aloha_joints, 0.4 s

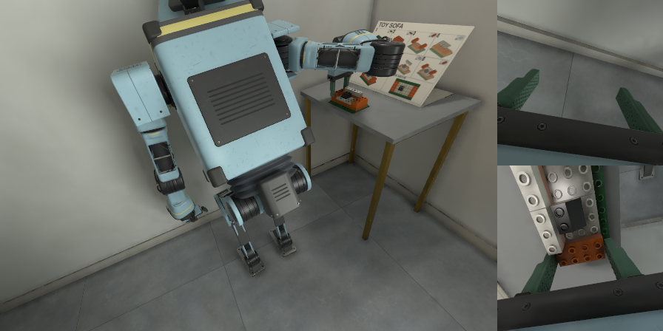R joints -49 35 78 128 81 -87 -15, 119 -580 767, 1 0 -100, 2 100 0, 67. L joints 29 8 -1 31 -72 20 -102, 291 286 236, 49 -22 -84, -8 -97 21, 110. Torso joints 295. Base. Camera -682 204 1251, 74 -23 -63, -43 -89 -18
[0.507, 0.137, -0.018, 0.534, -1.248, 0.345, -1.772, 1.00, -0.847, 0.614, 1.366, 2.237, 1.410, -1.527, -0.254, 0.60, 0.295, 0.000, 0.000, 0.000]

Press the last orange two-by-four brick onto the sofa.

[0.508, 0.136, -0.017, 0.533, -1.247, 0.345, -1.773, 1.00, -0.852, 0.613, 1.387, 2.241, 1.423, -1.540, -0.254, 0.70, 0.295, 0.000, 0.000, 0.000]
